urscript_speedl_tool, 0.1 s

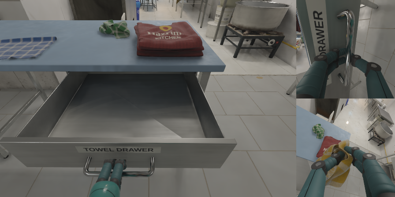R 126 -327 426, 4 57 82, 87 -42 26, 0, tips 0 -9 146, 12 4 148, -12 6 147. L -72 359 159, 1 53 84, -1 85 -53, 0, tips 0 10 145, 12 -4 146, -12 -5 145. Base. Head 0 40. Camera 1055, 0 64 76, 100 0 0

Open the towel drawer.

speedl(in_tool([0.000, 0.000, 0.000, 0.00, 0.00, 0.00]), a=5) # right
rq_move(254) # right
set_thumb([0.000, 0.000, 0.000]) # right
set_index([0.000, 0.000, 0.000]) # right
set_middle([0.000, 0.000, 0.000]) # right
speedl(in_tool([0.000, 0.000, 0.000, 0.00, 0.00, 0.00]), a=5) # left
rq_move(210) # left
set_thumb([0.000, 0.101, 0.005]) # left
set_index([0.000, -0.089, 0.004]) # left
set_middle([0.000, -0.079, 0.009]) # left
set_base([0.000, 0.000, 0.00])
set_head([0.00, 0.00])
